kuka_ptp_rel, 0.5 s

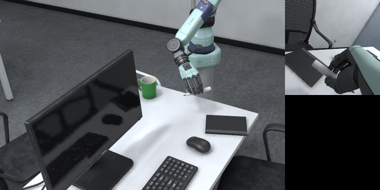R joints -1 45 -48 104 -66 -63 76, 583 -207 870, 36 25 -90, 93 -6 36, 12, tips 16 33 124, 20 60 126, 4 59 124, -12 57 122, -28 56 109. Camera 1983 -707 1809, -83 14 -54, 21 98 -6

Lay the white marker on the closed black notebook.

PTP_REL {A1 -6.33, A2 11.12, A3 -0.07, A4 -18.55, A5 -15.27, A6 8.14, A7 16.24}
GRIP(0.5)
